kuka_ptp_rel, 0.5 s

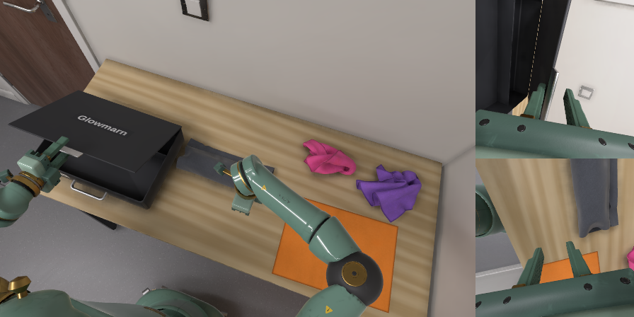R joints 109 27 -111 95 -107 87 -51, 498 -120 972, 1 0 -100, 100 0 1, 39. L joints 42 103 -68 142 -12 -52 38, 442 390 1053, 96 0 -27, 27 1 96, 32. Torso joints 330. Base. Camera 240 -176 1838, 39 13 -91, 36 -93 2

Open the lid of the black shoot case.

L: PTP_REL {A1 -3.69, A2 -4.98, A3 27.59, A4 -6.68, A5 46.16, A6 3.71, A7 -35.91}
L: GRIP(31.8)
